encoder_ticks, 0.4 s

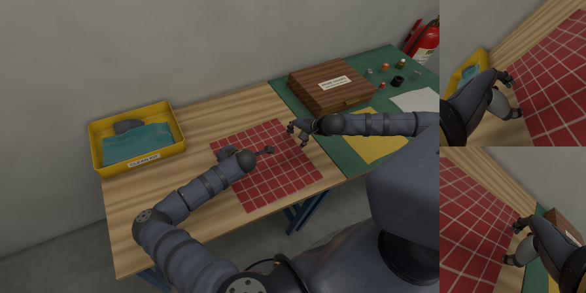R joints 62 62 -87 113 33 -55 68, 528 -265 65, 3 0 -100, 100 2 3, 60, tips 15 9 124, 24 84 126, 7 84 125, -10 40 66, -21 39 60. L joints 58 25 -82 106 23 -83 79, 524 31 66, 3 0 -100, -100 1 -3, 60, tips 15 -9 124, 23 -84 125, 6 -84 125, -10 -40 66, -22 -39 59. Torso joints 740. Base. Camera 79 267 875, 54 -23 -81, -41 -91 -1
2758,2758,1058,3332,2420,1422,2817,60,15,9,124,24,84,126,7,84,125,-10,40,66,-21,39,60,2710,2334,1113,3249,2309,1101,2950,60,15,-9,124,23,-84,125,6,-84,125,-10,-40,66,-22,-39,59,740,0,0,2048

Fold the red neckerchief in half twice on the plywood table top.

2747,2739,1060,3321,2400,1413,2840,61,15,9,125,24,84,125,7,84,125,-10,40,66,-21,39,60,2701,2319,1109,3230,2291,1102,2964,60,15,-9,124,23,-84,125,6,-83,125,-10,-40,66,-21,-39,59,740,0,0,2048
